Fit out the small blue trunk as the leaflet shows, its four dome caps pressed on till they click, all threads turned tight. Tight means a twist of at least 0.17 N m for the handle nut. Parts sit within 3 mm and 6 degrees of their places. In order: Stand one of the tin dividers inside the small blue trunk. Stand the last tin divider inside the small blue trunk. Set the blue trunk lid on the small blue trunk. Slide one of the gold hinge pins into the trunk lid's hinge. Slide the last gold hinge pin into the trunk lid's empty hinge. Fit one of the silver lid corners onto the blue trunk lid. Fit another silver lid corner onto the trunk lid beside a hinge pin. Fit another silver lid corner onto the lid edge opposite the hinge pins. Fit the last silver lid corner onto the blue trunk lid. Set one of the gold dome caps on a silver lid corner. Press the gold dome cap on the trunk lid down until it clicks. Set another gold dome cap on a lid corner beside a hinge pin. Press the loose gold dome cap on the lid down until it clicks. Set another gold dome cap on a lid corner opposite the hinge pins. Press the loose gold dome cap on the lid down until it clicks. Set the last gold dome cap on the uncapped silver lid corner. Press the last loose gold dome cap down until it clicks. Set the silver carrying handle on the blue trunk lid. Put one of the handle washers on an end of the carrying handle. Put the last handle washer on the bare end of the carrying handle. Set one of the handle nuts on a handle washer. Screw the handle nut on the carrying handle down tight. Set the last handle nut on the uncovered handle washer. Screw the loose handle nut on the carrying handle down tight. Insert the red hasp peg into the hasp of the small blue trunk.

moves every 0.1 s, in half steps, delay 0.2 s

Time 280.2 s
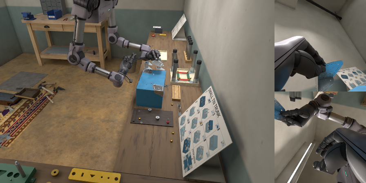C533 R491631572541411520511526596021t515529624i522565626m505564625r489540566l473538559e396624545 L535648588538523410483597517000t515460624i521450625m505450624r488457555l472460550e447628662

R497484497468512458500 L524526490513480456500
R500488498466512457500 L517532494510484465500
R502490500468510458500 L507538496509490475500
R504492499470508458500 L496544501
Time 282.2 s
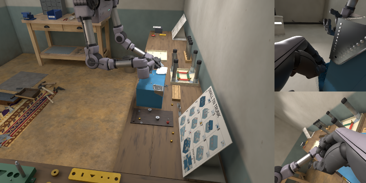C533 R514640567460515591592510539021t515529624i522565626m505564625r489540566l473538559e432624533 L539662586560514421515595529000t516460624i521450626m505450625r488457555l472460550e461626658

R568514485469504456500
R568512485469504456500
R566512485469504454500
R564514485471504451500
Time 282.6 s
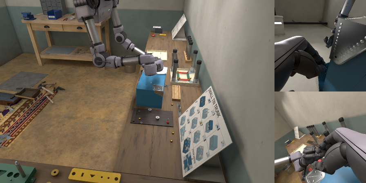C533 R529644563474547585592487536021t515529624i522565626m505564625r489540566l473538559e442623534 L539662586560514421515595529000t516460624i521450626m505450625r488457555l472460550e461626658

R559514489473502453500
R555514490471502453500
R551516490471502451500
R547518489471502451500
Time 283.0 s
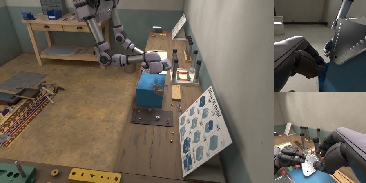C533 R544648559496569572584463540021t515529624i522565626m505564625r489540566l473538559e449621537 L539662586560514421515595529000t516460624i521450626m505450625r488457555l472460550e461626658

R541518489471502455500
R530514489477502462500
R521510493484502473500
R509506496491502486500
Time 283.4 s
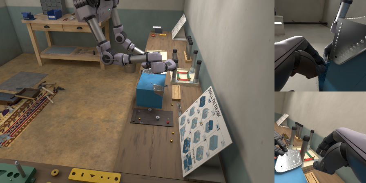C533 R554652556522579557569446549021t515529624i522565626m505564625r489540566l473538559e452621539 L539662586560514421515595529000t516460624i521450626m505450625r488457555l472460550e461626658

R502502500 Lt505469485
R500500500
hold
hold
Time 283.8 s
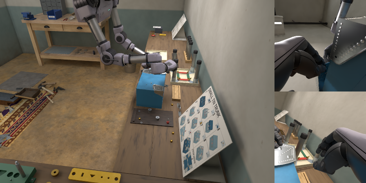C533 R555653556527580553566444550021t515529624i522565626m505564625r489540566l473538559e451621539 L539662586560514421515595529000t515460624i521450626m505450625r488457555l472460550e461626658

L498500500500500498500
L498500498499500496500
L497500497501500494500
L497498497
L498500498
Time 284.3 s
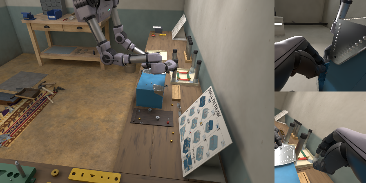C533 R555653556527580554566444550021t515529624i522565626m505564625r489540566l473538559e451621539 L539662586560513421517594528000t515460624i521450626m505450625r488457555l472460550e462626658

L498504498500500498500
L500506498
L500506500
L500506500
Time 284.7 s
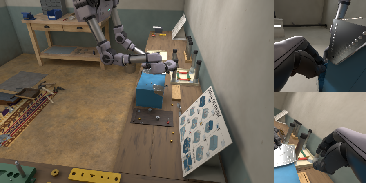C533 R555653556527580554566444550021t515529624i522565626m505564625r489540566l473538559e451621539 L538662586560512421519594529000t515460624i521450626m505450625r488457555l472460550e463626658

L500506500
hold
hold
hold
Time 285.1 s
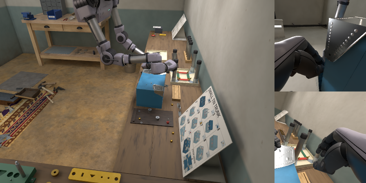C533 R555653556527580554566444550021t515529624i522565626m505564625r489540566l473538559e451621539 L538664586560512421519594528000t515460624i521450626m505450625r488457555l472460550e465626657

R486504518
R470506538
R454512558
R446514568
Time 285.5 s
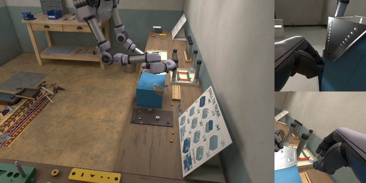C533 R552653560527580554566444550021t515529624i522565626m505564625r489540566l473538559e448623543 L538664585560512421519594529000t515460624i521450626m505450625r488457555l472460550e465626657

R452520560
R463524545
R481528525
R495530507 L500500500
